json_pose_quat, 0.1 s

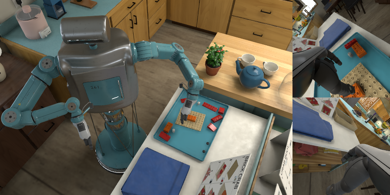R 352 -122 983, 0 0 -100, 99 16 0, 54, tips 15 0 124, 16 95 125, 6 43 74. L 265 434 891, -2 2 -100, -81 58 3, 45, tips 15 -6 125, 15 -88 126, 7 -44 74. Base. Camera 1050 115 2130, -62 8 -78, 19 98 -6
{"right": {"position": [0.352, -0.122, 0.983], "rotation": [0.000, 0.649, 0.761, 0.002], "gripper": 0.054, "thumb": [0.015, 0.000, 0.124], "index": [0.016, 0.095, 0.125], "middle": [0.006, 0.043, 0.074]}, "left": {"position": [0.265, 0.434, 0.891], "rotation": [0.005, 0.456, -0.890, -0.012], "gripper": 0.045, "thumb": [0.015, -0.006, 0.125], "index": [0.015, -0.088, 0.126], "middle": [0.007, -0.044, 0.074]}, "base": [0.000, 0.000, 0.000]}

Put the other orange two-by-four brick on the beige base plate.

{"right": {"gripper": 0.055, "thumb": [0.015, -0.001, 0.124]}, "left": {"position": [0.253, 0.390, 0.891], "rotation": [0.015, 0.424, -0.905, -0.032], "gripper": 0.053, "thumb": [0.015, -0.001, 0.125], "index": [0.015, -0.093, 0.125]}}
